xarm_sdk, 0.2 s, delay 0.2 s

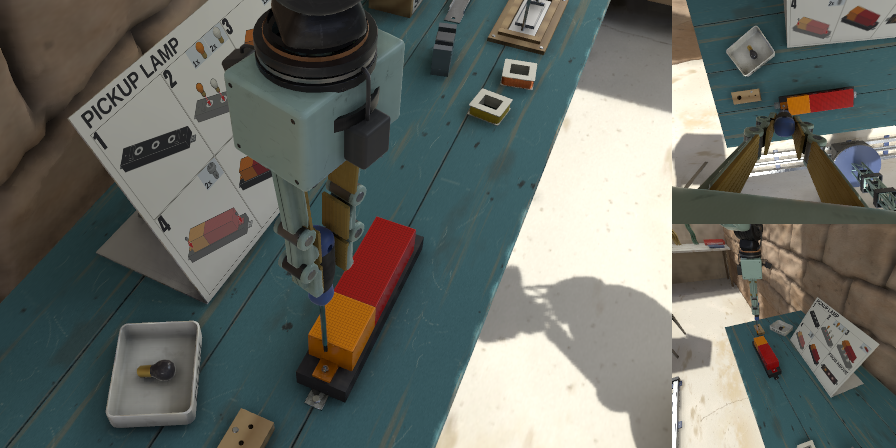R 827 641 244, 0 -1 -100, -27 -96 1, 31. Camera 623 1045 801, 28 -60 -75, -90 -43 0
arm.set_servo_cartesian([826.6, 641.4, 244.1, 179.5, 0.1, -15.6])
arm.set_gripper_position(152)

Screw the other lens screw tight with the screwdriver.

arm.set_servo_cartesian([826.5, 641.2, 237.7, 180.0, 0.0, 14.4])
arm.set_gripper_position(109)
